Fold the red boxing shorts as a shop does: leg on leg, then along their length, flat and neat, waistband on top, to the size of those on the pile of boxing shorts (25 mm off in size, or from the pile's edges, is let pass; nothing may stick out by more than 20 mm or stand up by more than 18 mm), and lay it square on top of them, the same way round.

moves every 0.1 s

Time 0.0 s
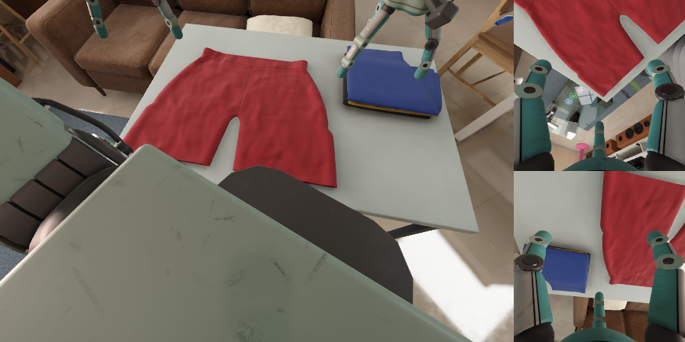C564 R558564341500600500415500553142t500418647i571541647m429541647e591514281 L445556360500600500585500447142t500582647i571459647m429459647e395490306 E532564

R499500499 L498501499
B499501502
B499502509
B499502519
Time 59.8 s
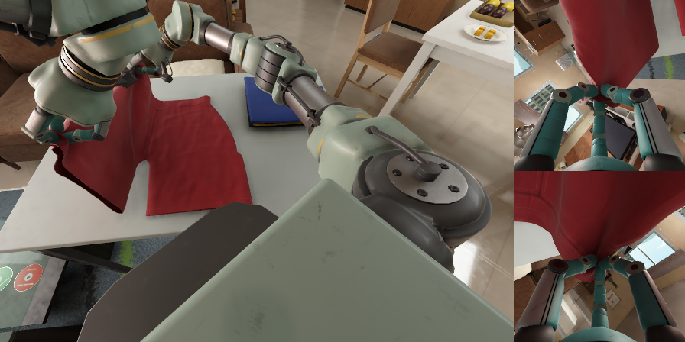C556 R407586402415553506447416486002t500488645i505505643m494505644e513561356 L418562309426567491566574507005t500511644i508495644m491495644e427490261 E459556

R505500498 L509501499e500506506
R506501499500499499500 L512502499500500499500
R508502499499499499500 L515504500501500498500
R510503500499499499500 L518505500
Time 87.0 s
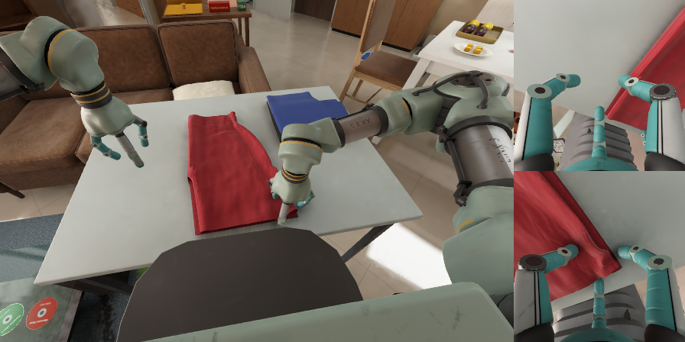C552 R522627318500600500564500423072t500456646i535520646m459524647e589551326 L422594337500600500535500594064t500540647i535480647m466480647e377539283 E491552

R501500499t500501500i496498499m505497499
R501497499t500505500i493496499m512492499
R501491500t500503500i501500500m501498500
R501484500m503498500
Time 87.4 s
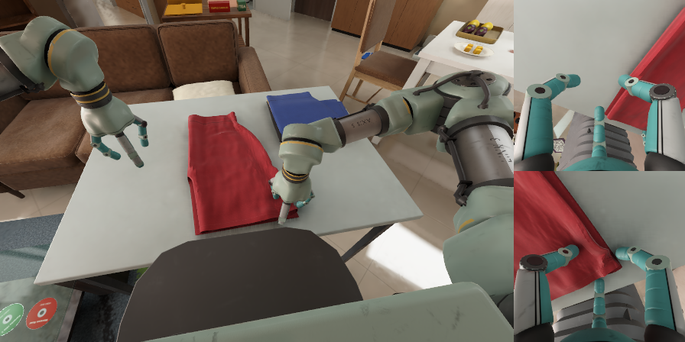C552 R522627318500600500564500424063t500458646i531518646m464521646e590550326 L422594337500600500535500594064t500540647i535480647m466480647e377539283 E491552

R501478500t500503500i496498500m503498500
R501475501t500501500i502501500m503499500
R501475503
R500477507t500499500
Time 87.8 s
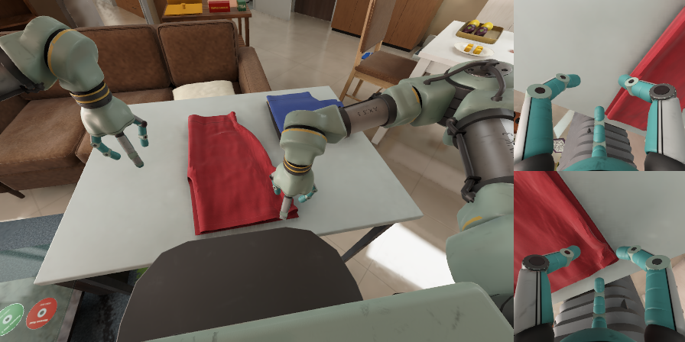C552 R522619319500600500564500424063t500460646i533519646m465520647e590546326 L422594337500600500535500594064t500540647i535480647m466480647e377539283 E491552

R498480512
R496481517
R494483522
R492485527
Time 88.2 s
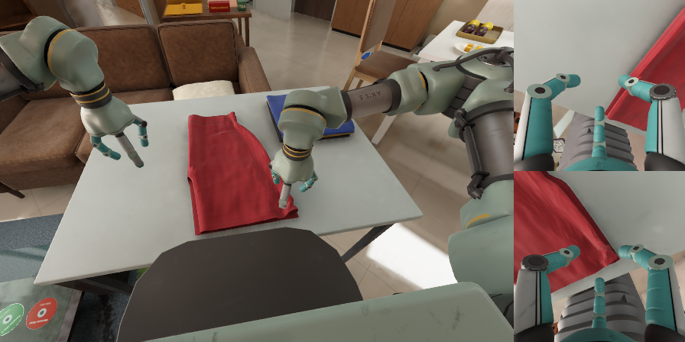C552 R521613324500600500564500424065t500459646i535520646m465521647e590541325 L422594337500600500535500594064t500540647i535480647m466480647e377539283 E491552

R491488530
R491491531
R492494527
R494496520
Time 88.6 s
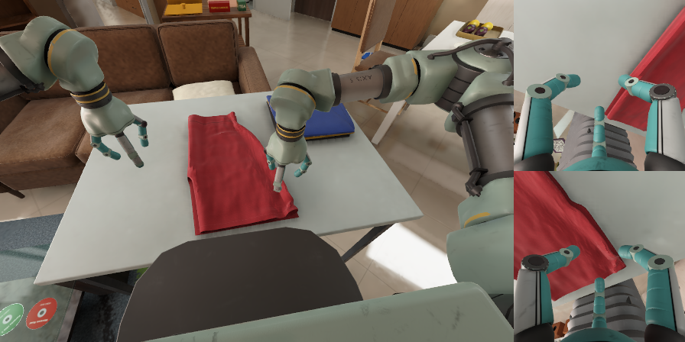C552 R518610334500600500564499423065t500459646i535520646m465521647e587539326 L422594337500600500535500594064t500540647i535480647m466480647e377539283 E491552

R496498512
hold
R500499502
hold
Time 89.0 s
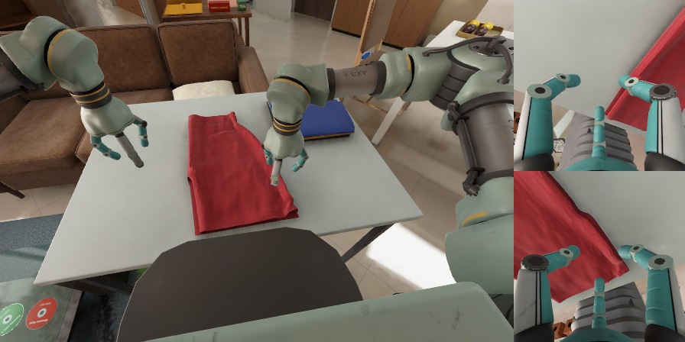C552 R517610337500600500565500424065t500459646i535520646m465521647e585539327 L422594337500600500535500594064t500540647i535480647m466480647e377539283 E491552

hold
hold
R500499500 L502499500
R499499501 L504500501
R498499504500500501500 L508501502
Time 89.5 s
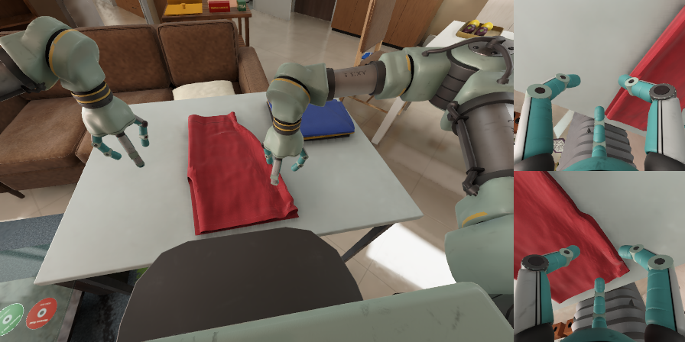C552 R517610338500600500564500424065t500459646i535520646m465521647e585539327 L423594337500600500535500594064t500540647i535480647m466480647e378539283 E491552

R497499506 L511503504500500499500
R495499510500500502500 L515506506
R494500513 L518508508501500498500
R492500515500500502500 L521511510
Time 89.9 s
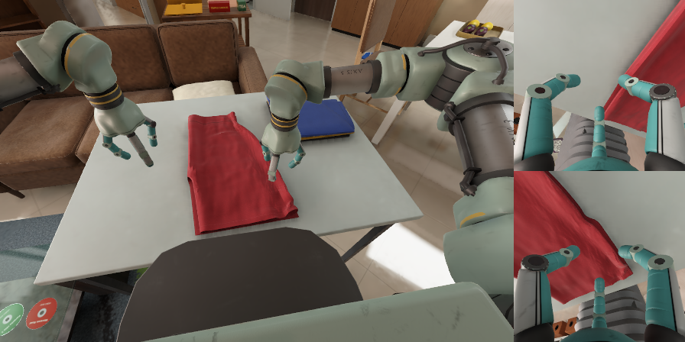C552 R515610341499600500564501424065t500459646i535520646m465521647e584539327 L428596340502600500535500594064t500540647i535480647m466480647e380541286 E491552

R492501516 L523512510501500498500
R492502516500500502500 L523513510
R492503516500500502500 L523514510500499498500
R492503516500500502500 L522515509501499498500
